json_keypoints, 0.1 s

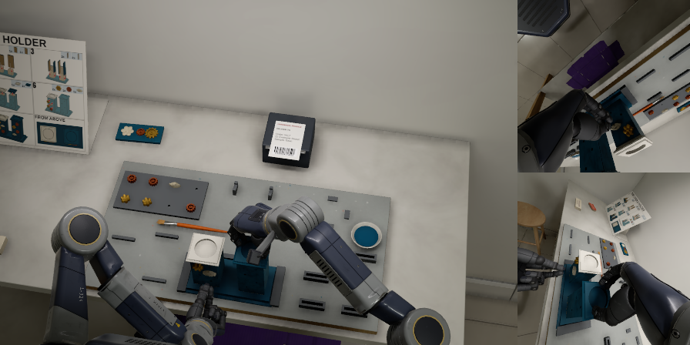R 509 -50 186, 0 0 -100, 51 86 0, 42, tips 15 19 124, 24 76 125, 6 76 125, -10 40 66, -21 39 59. L 434 37 100, 100 2 -8, 8 -1 100, 0, tips 15 -42 124, 24 -51 126, 6 -51 125, -10 -42 60, -22 -40 55. Base. Camera -311 -239 1621, 57 12 -81, 18 -98 -2
{"right": {"points": [508.5, -50.8, 305.6, 493.4, -77.1, 185.5, 524.6, -23.8, 185.7], "thumb": [15.2, 18.8, 124.1], "index": [24.0, 75.5, 125.1], "middle": [6.4, 75.6, 125.2], "ring": [-9.7, 40.2, 66.0], "little": [-21.2, 39.0, 59.3]}, "left": {"points": [313.9, 35.3, 109.0, 434.3, 37.1, 109.7, 432.7, 37.3, 89.8], "thumb": [14.9, -42.3, 124.2], "index": [23.8, -50.6, 125.7], "middle": [5.8, -51.2, 124.8], "ring": [-10.0, -41.5, 60.0], "little": [-21.8, -40.4, 54.6]}, "base": [0.0, 0.0, 0.000]}

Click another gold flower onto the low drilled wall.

{"right": {"points": [508.6, -52.9, 296.0, 490.4, -83.8, 176.1, 526.3, -22.2, 175.9], "thumb": [13.6, 10.3, 124.9], "index": [24.0, 75.4, 125.1], "middle": [7.1, 78.3, 126.7], "little": [-21.0, 39.1, 59.3]}, "left": {"points": [313.8, 35.4, 109.7, 434.1, 38.7, 110.3, 432.6, 38.6, 90.3], "thumb": [15.1, -44.9, 122.7], "index": [23.4, -48.6, 124.1], "middle": [5.8, -51.3, 124.6], "ring": [-10.1, -41.5, 60.4], "little": [-21.5, -40.5, 54.9]}, "base": [0.0, 0.1, 0.000]}
